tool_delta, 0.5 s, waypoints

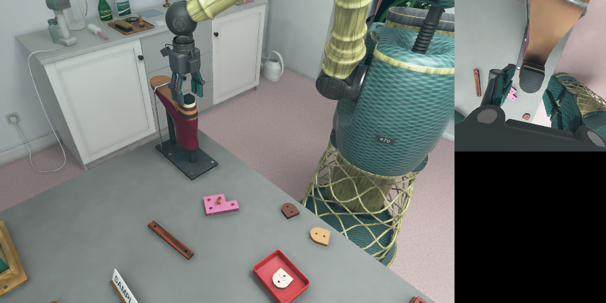R -122 503 863, -1 100 1, 74 0 67, 64. Camera 804, 1 65 76, 100 -1 0

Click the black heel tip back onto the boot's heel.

R501501436500500501500
